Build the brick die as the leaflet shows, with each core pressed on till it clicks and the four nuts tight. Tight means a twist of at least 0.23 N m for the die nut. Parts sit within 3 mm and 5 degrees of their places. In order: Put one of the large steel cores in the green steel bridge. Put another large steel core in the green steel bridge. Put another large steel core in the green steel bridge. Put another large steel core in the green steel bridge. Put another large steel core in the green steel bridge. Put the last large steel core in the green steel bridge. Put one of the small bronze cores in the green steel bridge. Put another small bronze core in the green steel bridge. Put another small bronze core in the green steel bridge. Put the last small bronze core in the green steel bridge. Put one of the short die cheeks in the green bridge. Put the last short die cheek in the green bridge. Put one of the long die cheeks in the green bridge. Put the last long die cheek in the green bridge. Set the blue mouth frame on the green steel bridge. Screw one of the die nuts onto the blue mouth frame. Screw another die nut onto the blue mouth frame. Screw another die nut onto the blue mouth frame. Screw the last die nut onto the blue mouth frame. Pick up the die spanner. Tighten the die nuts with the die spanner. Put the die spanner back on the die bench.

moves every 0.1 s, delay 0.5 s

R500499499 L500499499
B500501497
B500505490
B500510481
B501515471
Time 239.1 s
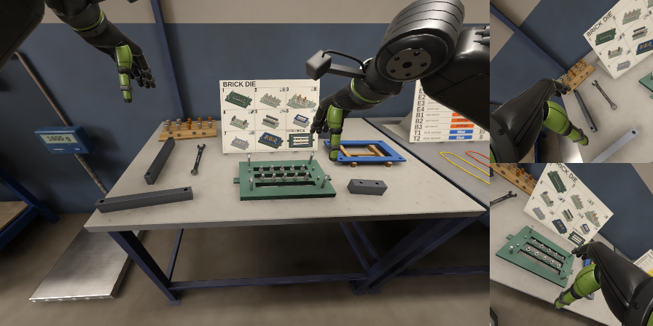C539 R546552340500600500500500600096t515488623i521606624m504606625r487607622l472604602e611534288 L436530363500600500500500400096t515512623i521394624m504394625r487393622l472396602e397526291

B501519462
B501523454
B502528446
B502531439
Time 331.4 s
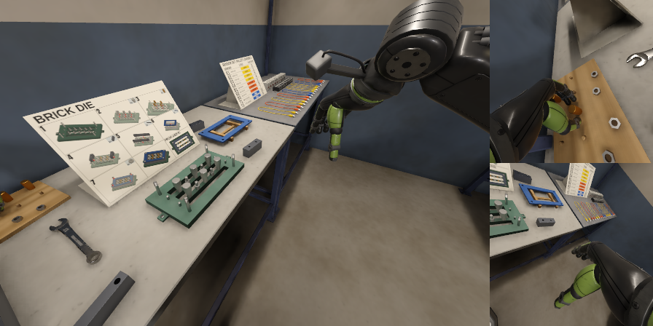C539 R546552340500600500500500600096t515488623i521606624m504606625r487607622l472604602e612534288 L326599321500600500477500403034t515478624i524429626m506429625r490460566l478461559e367553243

Lt500496500i500506500m500505500
Lt500497500i500506500m500505500
Lt500497500i500506500m500505500
Lt500496501i500506500m500505500
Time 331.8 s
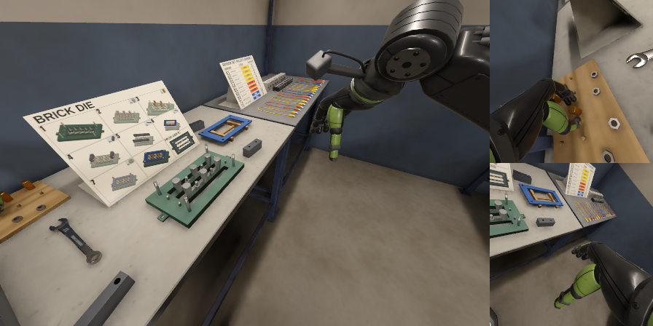C539 R546552340500600500500500600096t515488623i521606624m504606625r487607622l472604602e612534288 L326599321500600500477500403030t515476624i524432626m506431625r490460566l478461559e367553243

Lt500496501i500506500m500505500
Lt500495500i500507500m500506500
Lt500496499i499503499m500502499
Lt501488496i498505497m500504497r500500499l501500499
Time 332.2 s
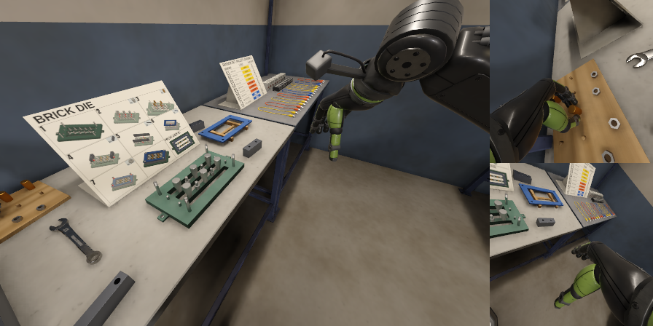C539 R546552340500600500500500600096t515488623i521606624m504606625r487607622l472604602e612534288 L326599321500600500477500403018t515472624i524439626m506438626r490460566l478461559e367553243

Lt502480493i498508496m500507495r500500497l501500497
Lt502478492i498510495m500509495
L501496500i498511496m500510496r500500497
L501494500i497511496r500500497l500500498
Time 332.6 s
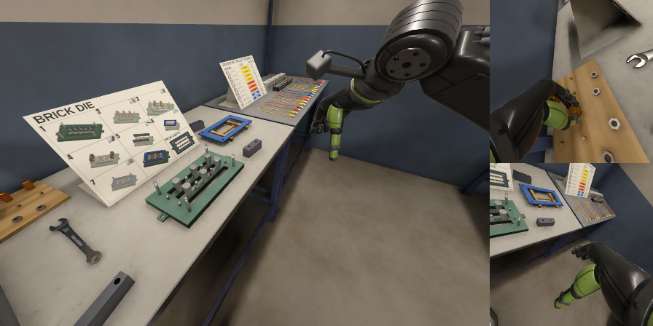C539 R546552340500600500500500600096t515488623i521606624m504606625r487607622l472604602e612534288 L326598321500600500477500403013t515470625i525444627m506441626r490460566l478461559e367553243

L501486500l500500498
L501476499m499511495r500500497l500499498
L502460499501497500500
L502446500500494500500r500499497l500499498
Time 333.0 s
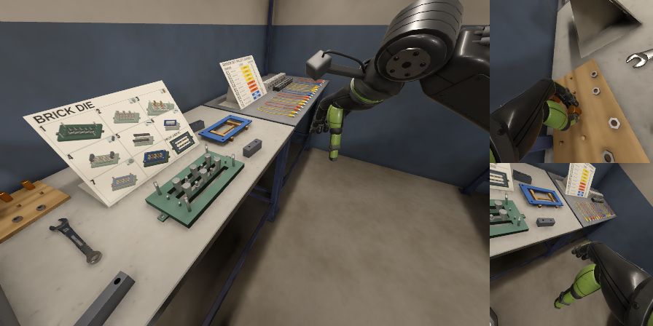C539 R546552340500600500500500600096t515488623i521606624m504606625r487607622l472604602e612534288 L326599321500600500477500403011t515468624i525443625m506441625r490460563l479461556e367553243

L504437500500493500500
L509435501500492500500
L523443502499492500500r499499498l500499498e502486502
L541454504499492500500e499494493
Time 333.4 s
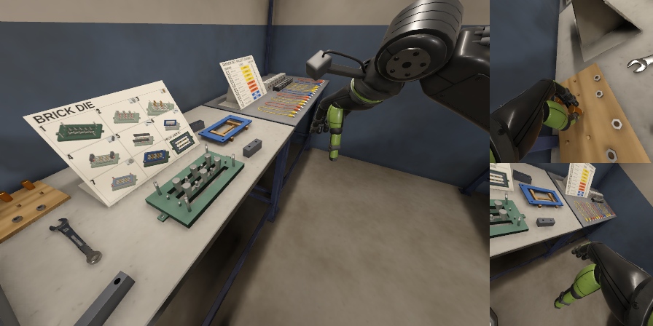C539 R546552340500600499500501600096t515488623i521606624m504606625r487607622l472604602e612534288 L326588321500600501479501402011t515467624i524443626m506440625r490460559l479460554e368552243

L554471506500492500500
L562488507500492500500
L565496508500492500500
L567498509500492499500
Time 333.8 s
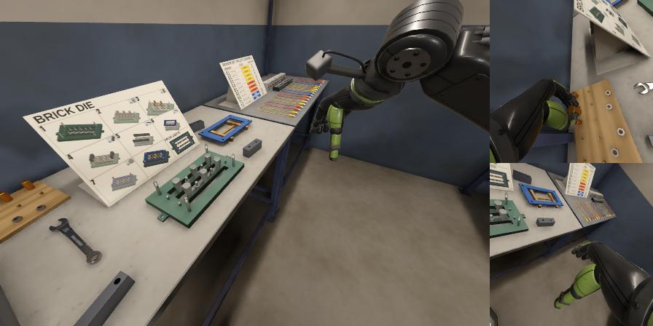C539 R546552340500600499500501600096t515488623i521606624m504606625r487607622l472604602e612534288 L330562321500600500490500400011t515467624i524443626m506441625r490459557l478459552e368546246

L567499508500492499500
L568499508500492499500
L567498510500493499500
L566498513500493499500e505479520
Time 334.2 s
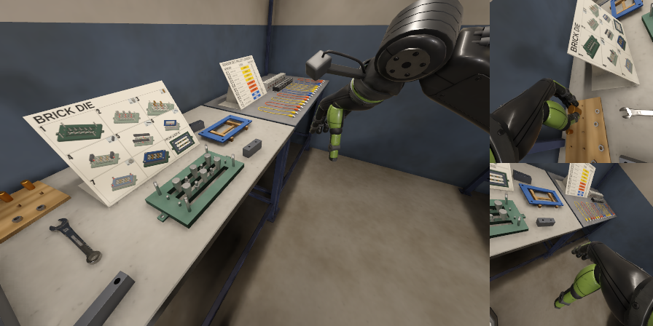C538 R546552340500600499500501600096t515488623i521606624m504606625r487607622l472604602e612534288 L356555325499600500503500400011t515467624i524443626m506441625r490458556l478458551e367550241

L564499518500492499500
L562497523500491499500
L560499528500492499500
L558499533500492500500
